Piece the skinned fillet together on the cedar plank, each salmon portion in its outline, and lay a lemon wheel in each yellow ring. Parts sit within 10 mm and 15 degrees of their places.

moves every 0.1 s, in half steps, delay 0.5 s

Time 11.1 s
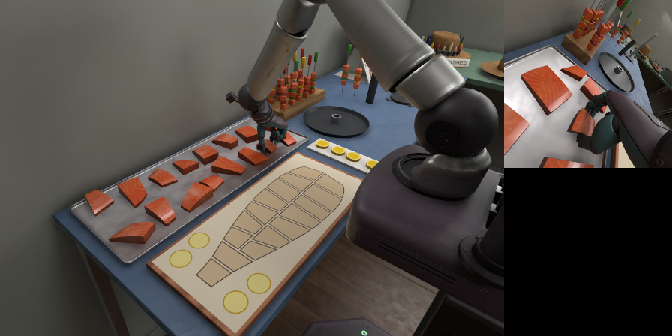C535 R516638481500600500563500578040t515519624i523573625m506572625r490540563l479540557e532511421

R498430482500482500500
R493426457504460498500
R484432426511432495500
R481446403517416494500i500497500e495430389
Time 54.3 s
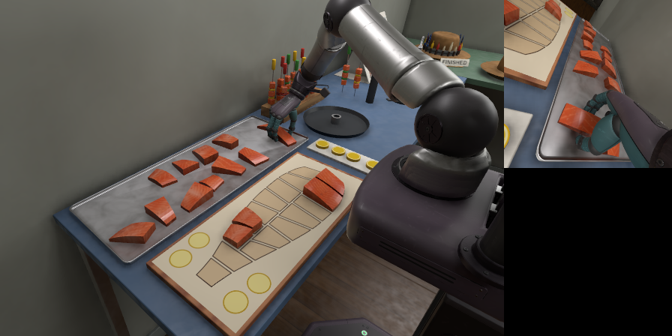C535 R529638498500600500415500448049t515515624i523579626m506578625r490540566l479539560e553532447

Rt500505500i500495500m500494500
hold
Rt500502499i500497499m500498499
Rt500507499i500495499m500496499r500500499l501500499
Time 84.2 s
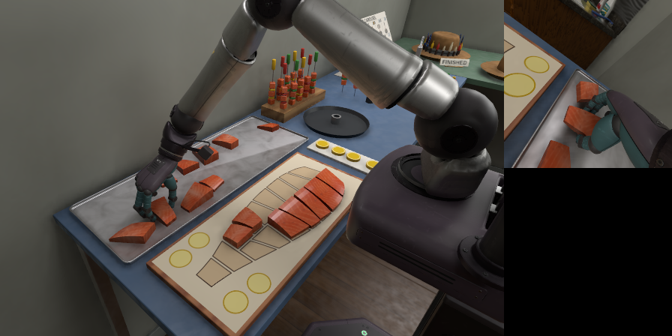C535 R446638401500600500430500429042t515517625i524573626m506575626r490540566l479539560e511518395

R504496498l500501498
R504486498r500501498
R504466500
R508446501500502500500l501500499
R516432502500510500500r500500499e530446487
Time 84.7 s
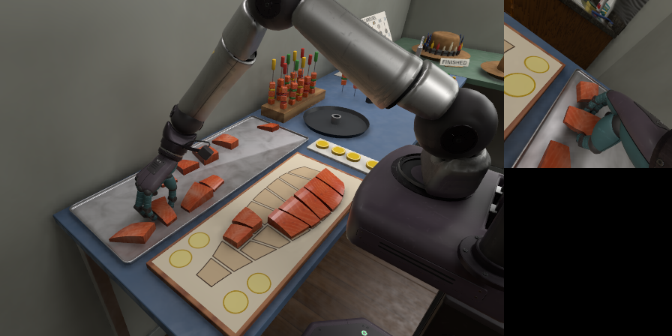C535 R446638401500600500430500429039t515519625i523571625m506573626r490540564l479539557e511518395

R540428503498528502500e551426492
R570430504495554506500
R588444506493568509500e592406519
R586464506492568513500e594426543
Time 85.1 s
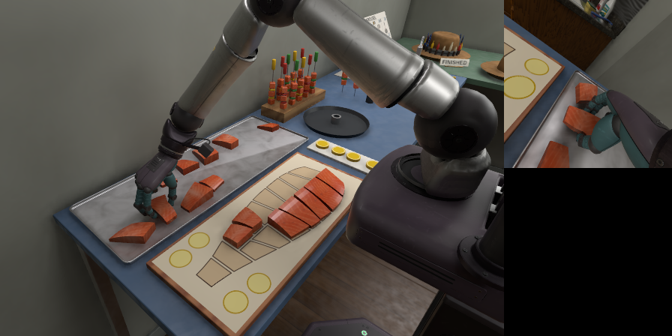C535 R446635401500600500430500429038t515519624i523571625m506572626r490541561l478540556e512516395

R576480505494562513500e586450556
R568488504494556513500e566466540
R562492501494554515500
R560494501496554518500
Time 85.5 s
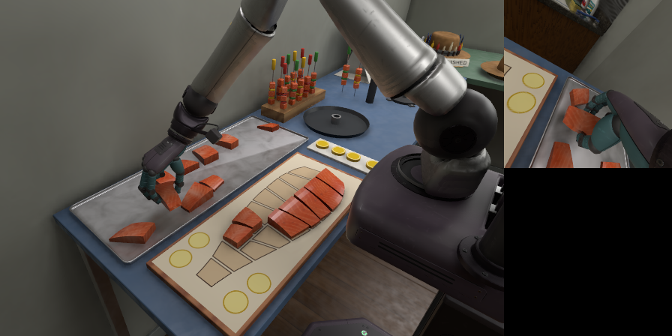C535 R453624401497600499418497443038t515519624i523571625m506572626r490541561l479540555e519505393

R556496502500556520500
R554498504502558520500
R558498507505566523500
R562500505507576523500
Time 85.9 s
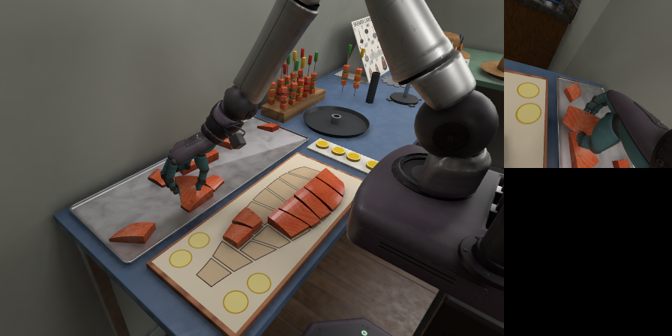C535 R465620402488599497404488476038t515519624i523571625m506572626r490541561l479540555e534494400

R568500506510582521500
R568500506510588515500
R568498508509590511500
R566498506504592502500
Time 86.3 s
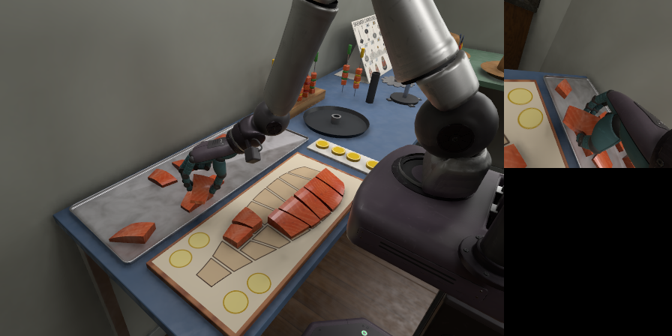C535 R473620401477597501403477507038t515519624i523571625m506572626r490541561l479540555e534491393

R562498503496594498500
R560500501487598492500
R558500501477600489500
R556504500467602490500
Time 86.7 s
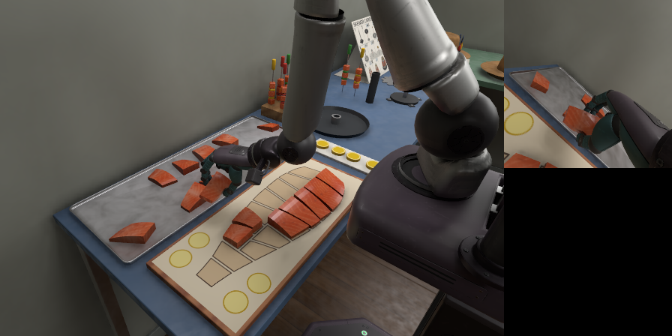C535 R483620403470594518420465548038t515519624i523571625m506572626r490541561l479540555e527493380

R554506500460602493500
R552508502460602499500
R550512504463602504500
R548518503469600507500
